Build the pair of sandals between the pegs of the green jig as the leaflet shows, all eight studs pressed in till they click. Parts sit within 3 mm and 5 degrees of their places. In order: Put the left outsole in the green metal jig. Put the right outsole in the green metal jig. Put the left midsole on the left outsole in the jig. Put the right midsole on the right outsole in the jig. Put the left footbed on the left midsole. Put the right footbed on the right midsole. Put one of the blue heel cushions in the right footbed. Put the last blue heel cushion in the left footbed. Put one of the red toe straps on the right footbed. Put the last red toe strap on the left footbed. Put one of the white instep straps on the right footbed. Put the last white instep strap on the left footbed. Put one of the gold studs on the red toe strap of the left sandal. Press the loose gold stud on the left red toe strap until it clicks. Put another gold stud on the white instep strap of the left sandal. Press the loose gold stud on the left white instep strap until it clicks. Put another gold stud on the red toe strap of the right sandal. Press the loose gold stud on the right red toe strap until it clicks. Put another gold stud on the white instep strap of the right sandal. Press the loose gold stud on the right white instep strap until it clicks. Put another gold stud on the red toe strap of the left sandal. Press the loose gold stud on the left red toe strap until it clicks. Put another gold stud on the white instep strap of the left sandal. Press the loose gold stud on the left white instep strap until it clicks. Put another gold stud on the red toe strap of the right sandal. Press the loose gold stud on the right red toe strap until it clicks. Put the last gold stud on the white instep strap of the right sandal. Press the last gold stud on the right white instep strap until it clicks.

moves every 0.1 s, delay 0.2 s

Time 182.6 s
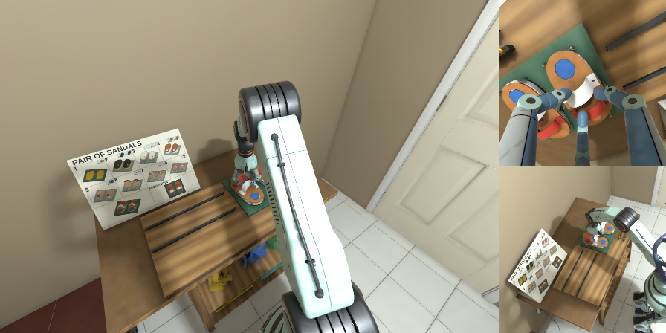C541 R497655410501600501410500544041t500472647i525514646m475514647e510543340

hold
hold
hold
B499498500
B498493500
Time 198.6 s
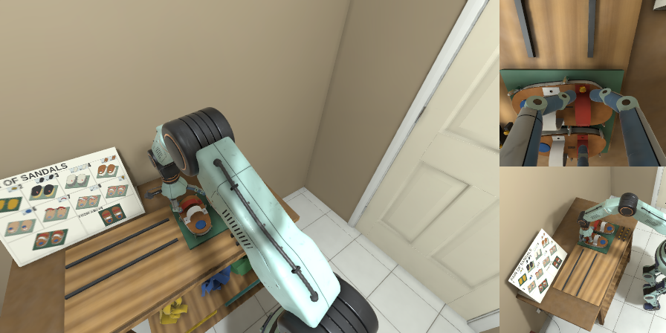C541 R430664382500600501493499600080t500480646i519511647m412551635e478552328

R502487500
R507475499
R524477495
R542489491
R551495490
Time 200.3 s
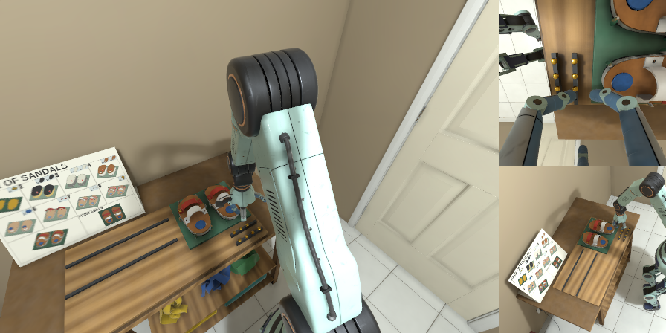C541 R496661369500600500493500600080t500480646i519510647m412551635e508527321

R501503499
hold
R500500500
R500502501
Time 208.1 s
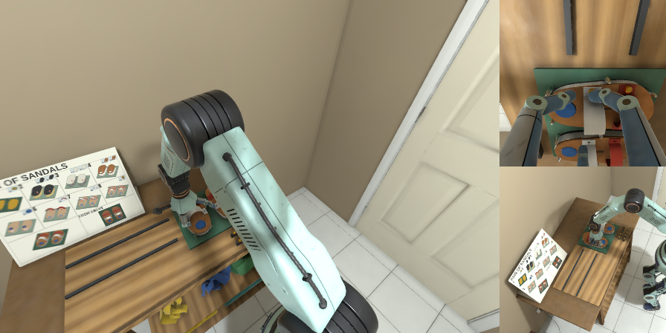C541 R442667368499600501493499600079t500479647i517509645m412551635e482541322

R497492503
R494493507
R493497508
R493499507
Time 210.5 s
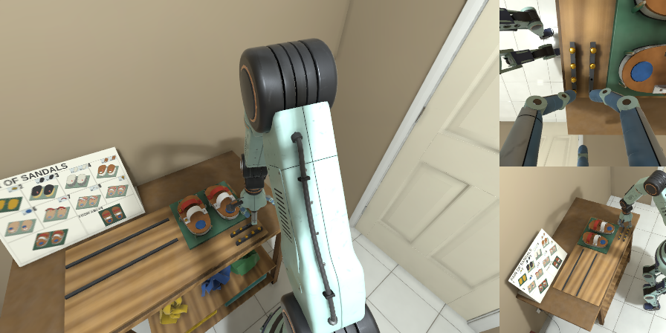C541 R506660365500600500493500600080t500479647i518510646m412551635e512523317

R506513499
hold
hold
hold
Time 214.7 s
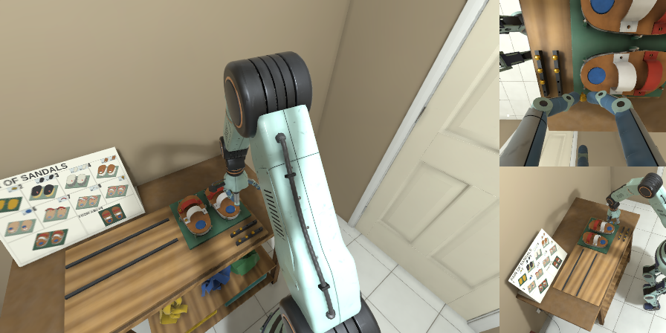C541 R483653383501600500493500600072t500486647i513508647m412551635e503531325

R457511529
R461519527
R474523518
R486523509
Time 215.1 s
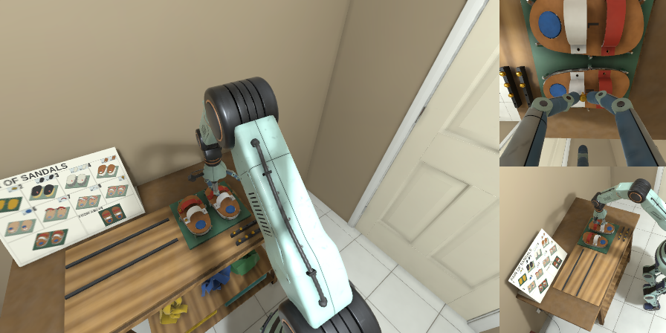C541 R466655395501600500493500600072t500486647i513508647m412551635e496541332

R495514503
R499504501
hold
hold
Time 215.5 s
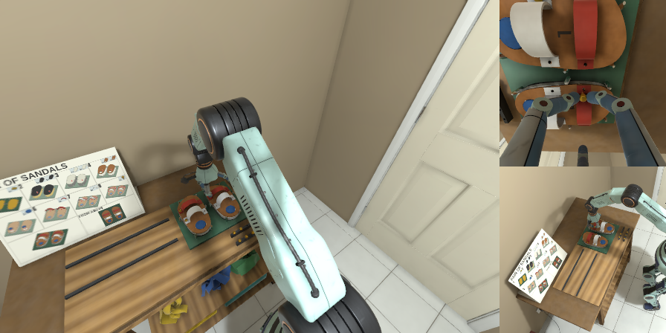C541 R458663400501600500493500600072t500486647i513508647m412551635e491550337

R500503499504500502500
R500505498507500503500
R501504498505500502500
R501503500
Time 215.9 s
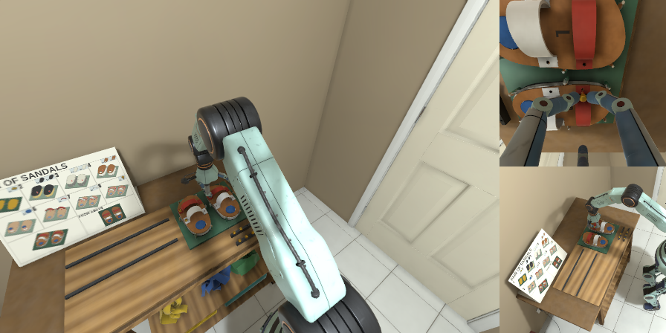C541 R458664400498600504493496600072t500486647i513508647m412551635e491548336

R500504501
R500504500
R500503499
R500502499
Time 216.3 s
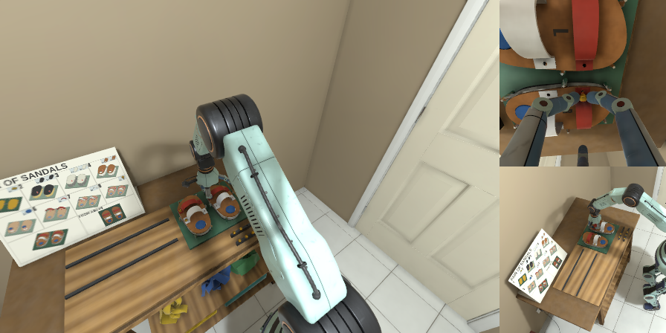C541 R458666400497600507493493599072t500486647i513508647m412551635e491548336

R500502500
R500502500
R499502500
R500503499
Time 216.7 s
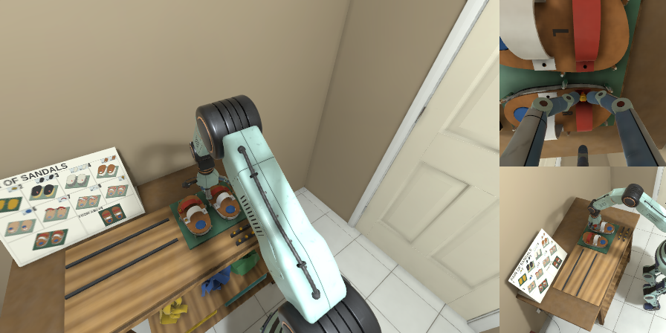C541 R458667400497600507493493599072t500486647i513508647m412551635e491549336

R500502500
hold
hold
Rt500501500i497497498
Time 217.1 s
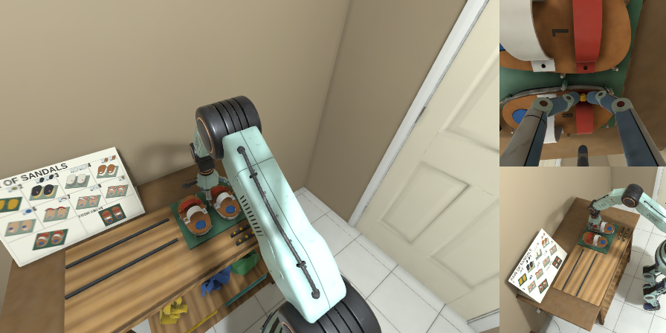C541 R458668400497600507493493599072t500486647i513508647m412551635e491549336

Rt500498499i502500500
hold
hold
Rt500498499i502501500
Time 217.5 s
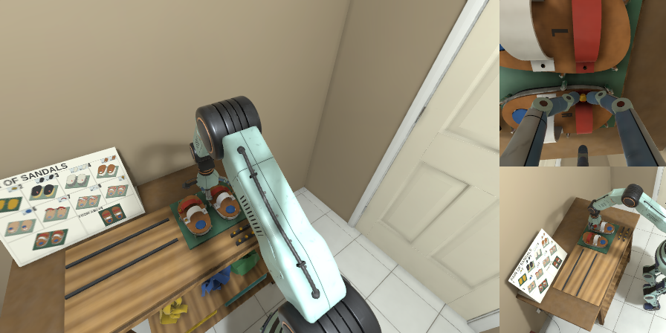C541 R458668400497600507493493599073t500485646i513508647m412551635e491549336

Rt500497500
Rt500496501
Rt500496501i502501500
hold
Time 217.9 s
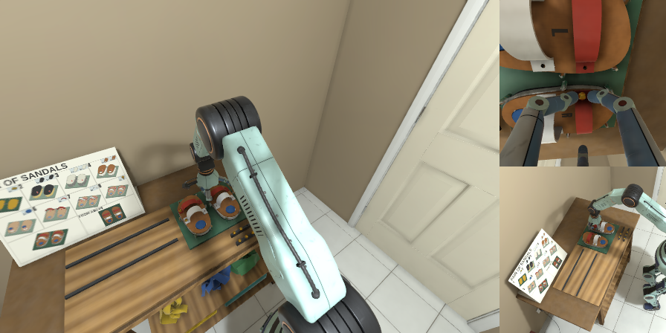C541 R458668400497600507493493599075t500483645i515509647m412551635e491549336

hold
Ri502501499
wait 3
R500496500497500499500
R501492500495500498500
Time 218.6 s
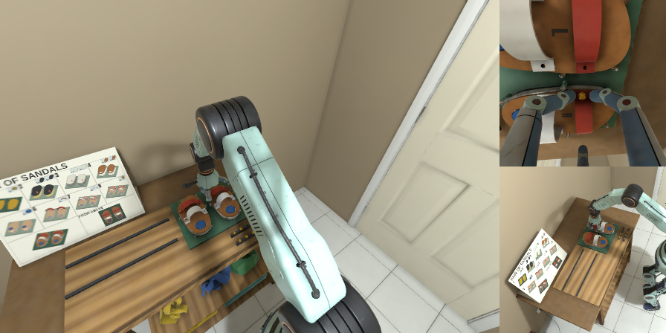C541 R458668400497600507493493599080t500479646i518510646m412551635e491549336

R505493497495500498500
R509496493
R508501493499500499500
R505504496
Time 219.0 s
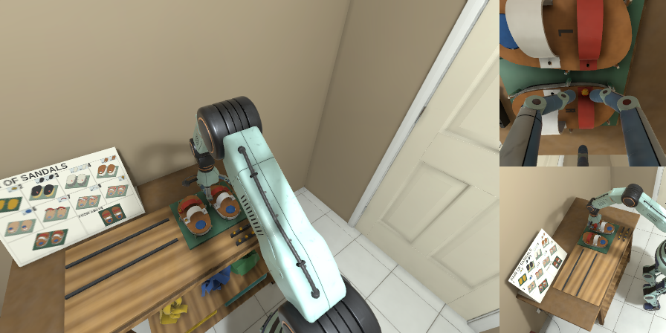C541 R459665399500600501493499600080t500479646i518510646m412551635e491550337

R502507498
R501507499
hold
Ri500500501
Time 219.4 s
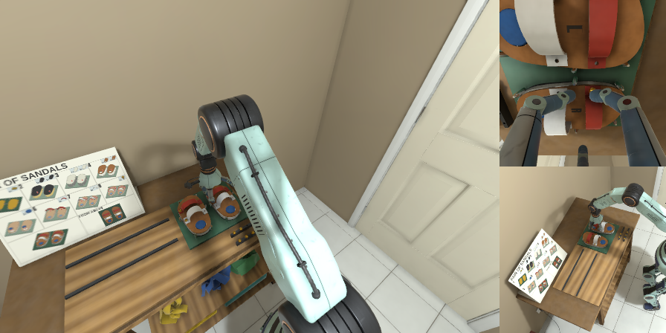C541 R461667397500600501493499600080t500479646i518510645m412551635e492549337

R501499500
R500495500
R497493502
R493493505
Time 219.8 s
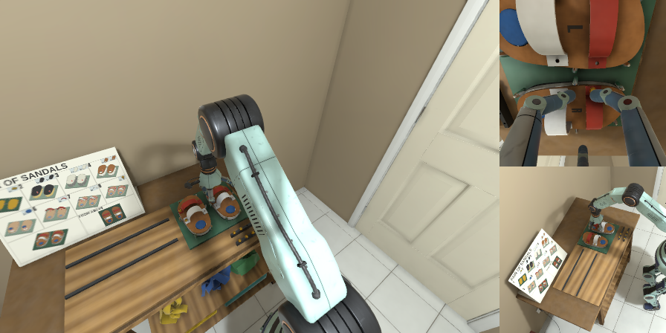C541 R461666397500600501493499600081t500479646i519511646m412551635e492548337

R492496506
R492499506
R495500504
hold
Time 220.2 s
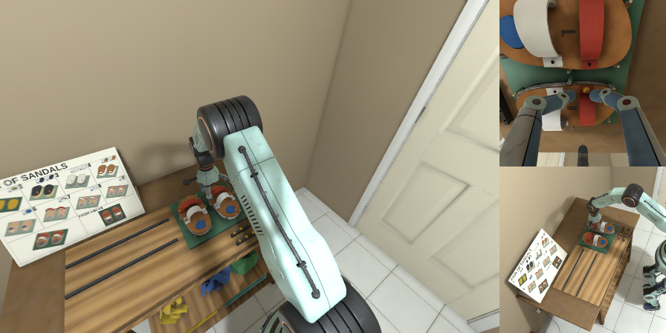C541 R459664399500600501493499600080t500479646i518510646m412551635e491549337

hold
hold
R503487498
R507475494
R521479482
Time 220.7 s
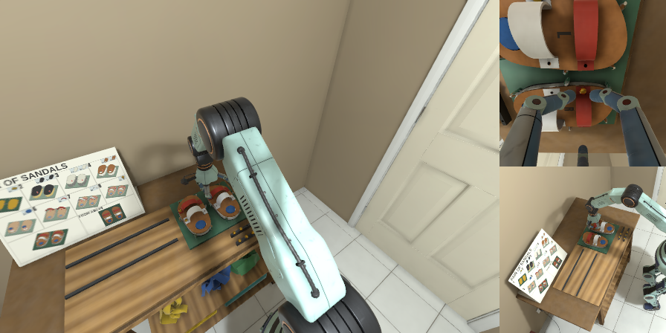C541 R458663400500600501493499600080t500479646i518510646m412551635e491548336

R534489471
R541496466
R544499464
R543500464
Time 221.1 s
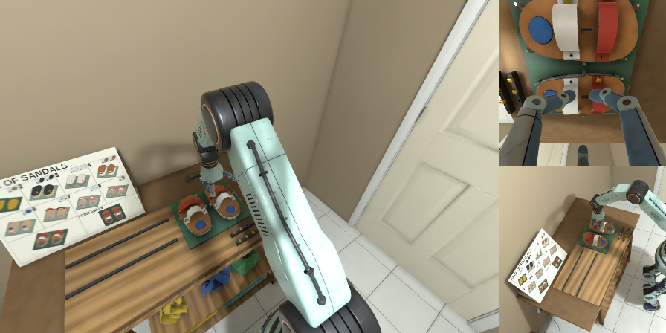C541 R469656391500600501493499600080t500479646i518510646m412551635e498536328

R542500465
R542501465
R542504465
R539514467
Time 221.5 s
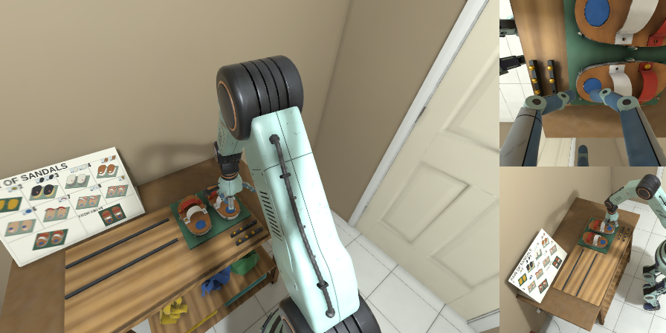C541 R485656377500600501493499600080t500479646i518510646m412551635e505528321

R534523471
R522526481
R512524491
R505515496
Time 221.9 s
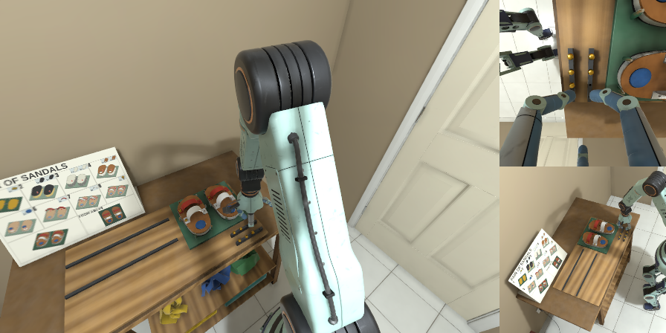C541 R502661363500600501493499600080t500479646i518510646m412551635e510524318

hold
hold
hold
R500507501
